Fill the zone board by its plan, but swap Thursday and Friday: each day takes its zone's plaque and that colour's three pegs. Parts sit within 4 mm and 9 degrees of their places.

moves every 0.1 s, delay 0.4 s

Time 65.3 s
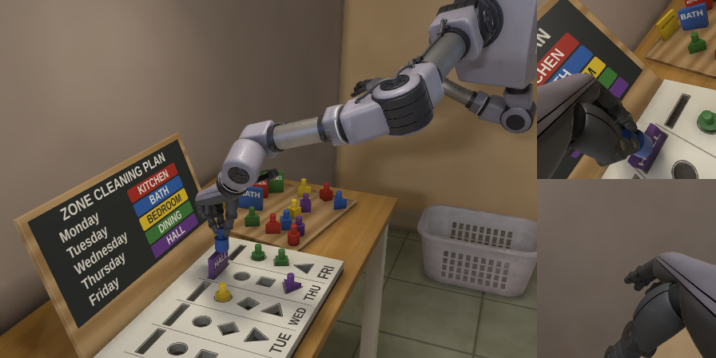C523 R586635745481573565431443544096t515488623i526605624m505606625r484606622l460602603e692627684 L475653540500600502565502424007t515465624i521444625m505441625r488457556l472459550e561572505

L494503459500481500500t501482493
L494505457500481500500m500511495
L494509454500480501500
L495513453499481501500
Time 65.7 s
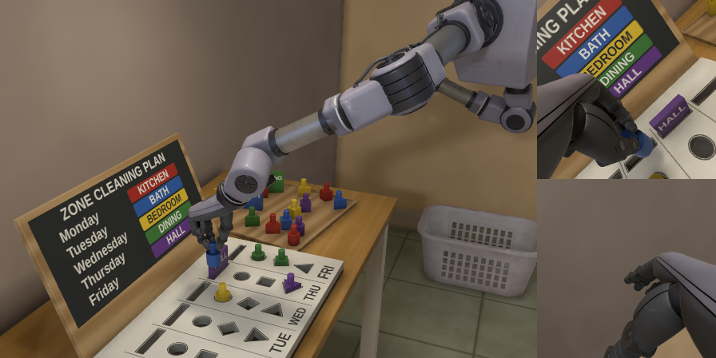C523 R586635745481573565431443544096t515488623i526605624m505606625r484606622l460602603e692627684 L472654524498600503584503446007t515465624i521444625m505441625r488457556l472459550e560562503

L496520458499484501500
L498525469500488500500
L499525483500493500500
L499519494499497500500
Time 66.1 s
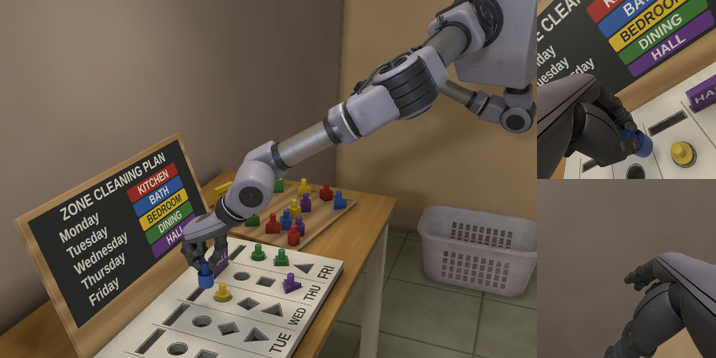C523 R586635745481573565431443544096t515488623i526605624m505606625r484606622l460602603e692627684 L469656506497600503596504472006t515464624i521444625m505441625r488457556l472459550e561563503

L499510499
L500504500
hold
hold
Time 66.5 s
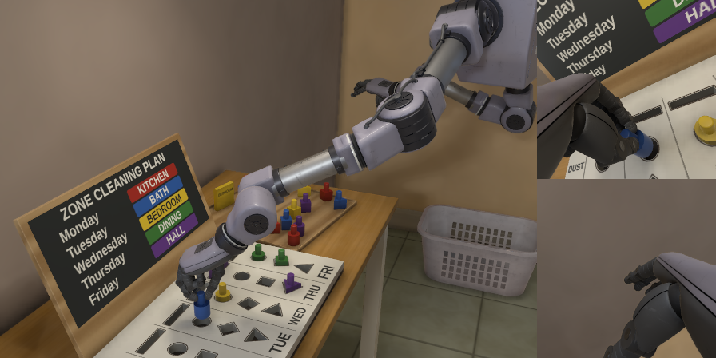C523 R586635745481573565431443544096t515488623i526605624m505606625r484606622l460602603e692627684 L468665495497600502599504486006t515464624i521444625m505441625r488457556l472459550e564580507

hold
L500502501500500501500
L500504503499500502500
L500505503499500502500
L500505501
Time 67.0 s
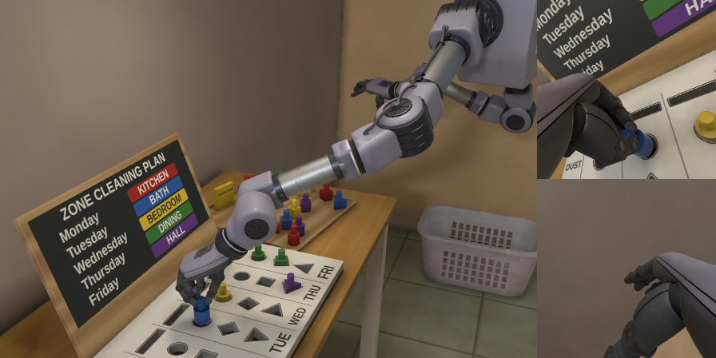C523 R586635745481573565431443544096t515488623i526605624m505606625r484606622l460602603e692627684 L468667495497600501599503487006t515464624i521444625m505441625r488457556l472459550e564583509

L499504499
L500505500
L500505501
L500505500
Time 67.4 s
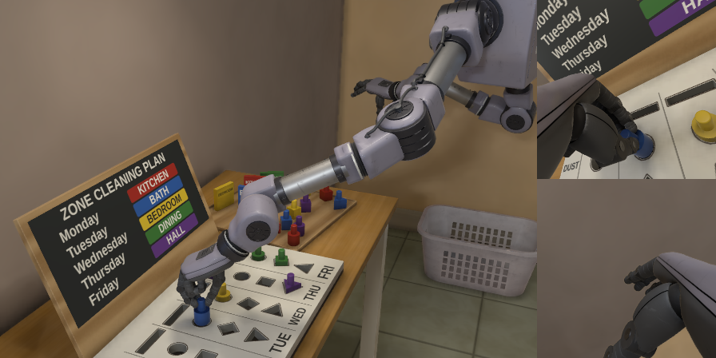C523 R586635745481573565431443544096t515488623i526605624m505606625r484606622l460602603e692627684 L468669495495600501599505487006t515464624i521444625m505441625r488457556l472459550e565584509

L500505499
L500505500t501485495i500506498m500510496
L500505500t500494498i500502499m500504498
L500505500t500501500i500499500m500499500
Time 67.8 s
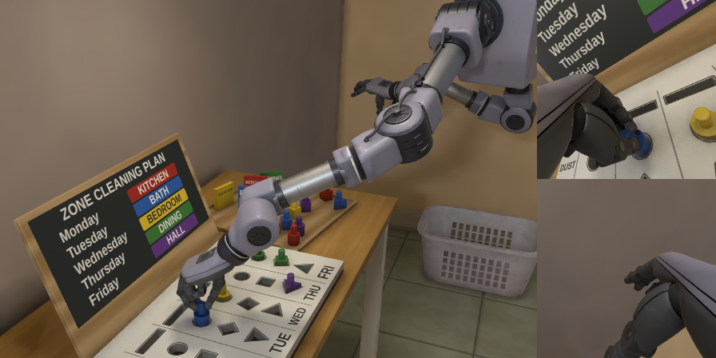C523 R586635745481573565431443544096t515488623i526605624m505606625r484606622l460602603e692627684 L468671495494600501599506487006t515464624i521444625m505441625r488457556l472459550e564586511

hold
Lt500501500i500499500m500499500
L500500500i500499500m500499500
Lt500502500i500497500m500498500
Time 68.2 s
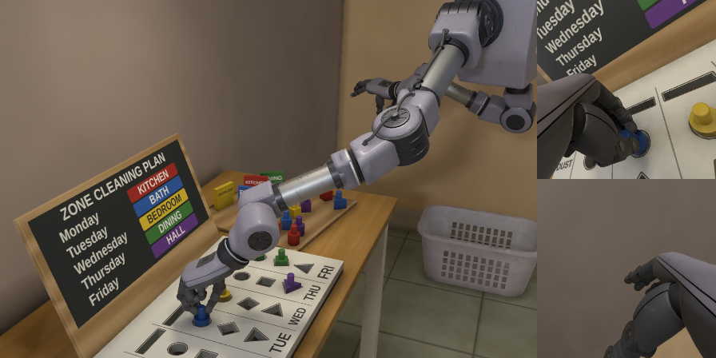C523 R586635745481573565431443544096t515488623i526605624m505606625r484606622l460602603e692627684 L468673495495600501599505487008t515465624i521444625m505441625r488457556l472459550e563588513

L500500500t500507500i501491500m500494500r500501502l500501502
Lt500508500i501491500m500493500r500501505l501502505
Lt500505500m500496500r500501505l501502506
Lr500501505l501502506
Lr500501505l500501504
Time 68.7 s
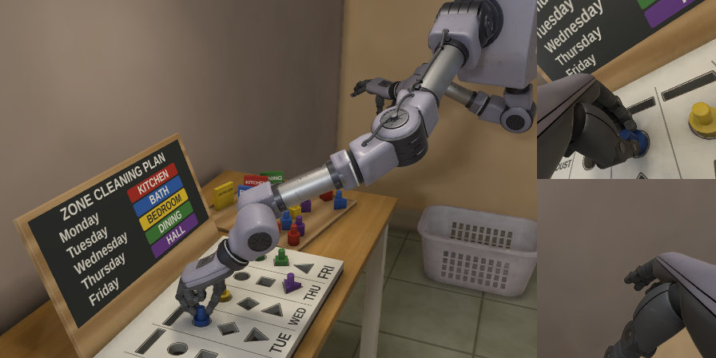C523 R586635745481573565431443544096t515488623i526605624m505606625r484606622l460602603e692627684 L468673495494600501599506487013t515468624i522441625m505438626r488457556l472459550e563589513

Lr500502504
L500497500r500501503l500500501
L500491500l500500501
L503485503499501500500
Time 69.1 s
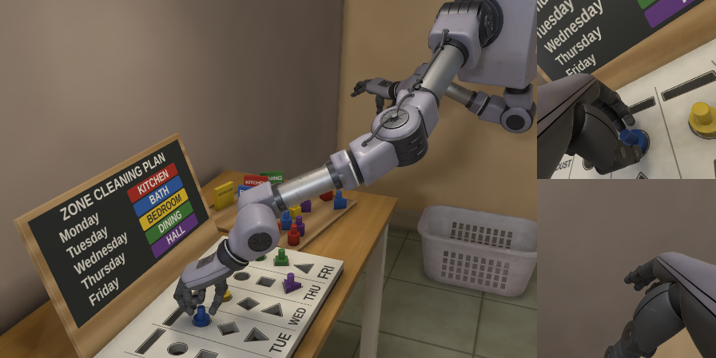C523 R586635745481573565431443544096t515488623i526605624m505606625r484606622l460602603e692627684 L468673495494600501599506487026t515474624i522433625m505433626r488458562l473462557e563589513

L509481513497502500500
L515483524496503500500
L518489533496504501500
L519494537495505501500
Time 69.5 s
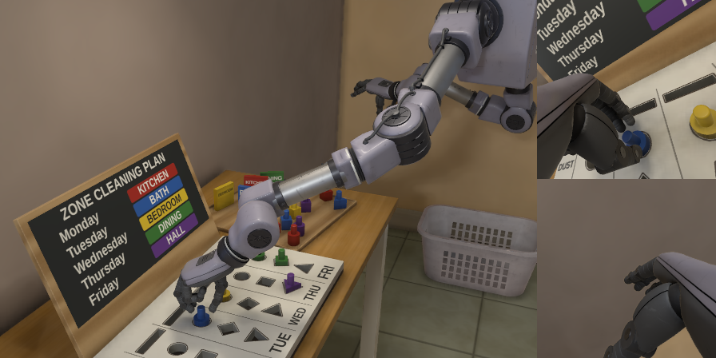C523 R586635745481573565431443544096t515488623i526605624m505606625r484606622l460602603e692627684 L468671495494600500599506487026t515474624i522433625m505433626r489460566l473462559e564588512

L520497541494506501500
L521497544494507501500
L522498548493507501500
L521499551491508502500
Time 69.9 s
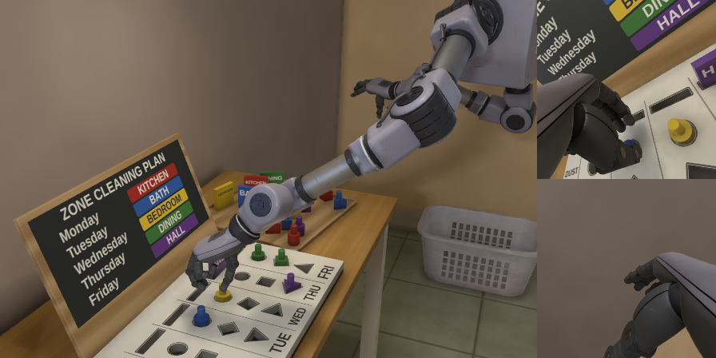C523 R586635745481573565431443544096t515488623i526605624m505606625r484606622l460602603e692627684 L474664505494600494598505481026t515474624i522433625m505433625r489460566l473462559e570576502

L519500552491508503500
L517501554490509503500
L515501555490509503500
L512501555491508502500
